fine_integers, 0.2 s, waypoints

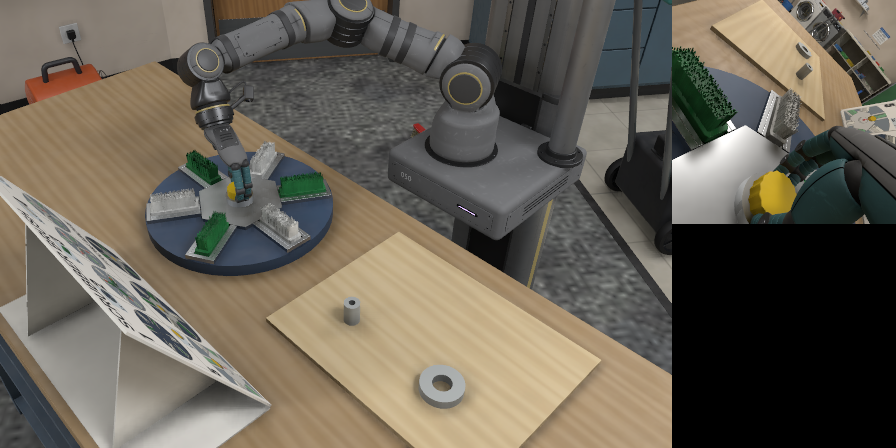R 526 -131 53, 0 0 -100, 32 95 0, 32, tips 13 17 104, 18 62 105, 4 62 105. Base. Camera 1036 654 726, -53 -56 -63, -73 69 0
52631,-13133,5278,-5018,-31001,44,3231,1328,1663,10433,1796,6157,10522,369,6152,10486,0,0,0

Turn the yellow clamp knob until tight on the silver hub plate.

52609,-13117,5317,-13564,-28336,90,1759,1528,4355,9534,1700,4297,9972,412,5264,10214,3,1,1
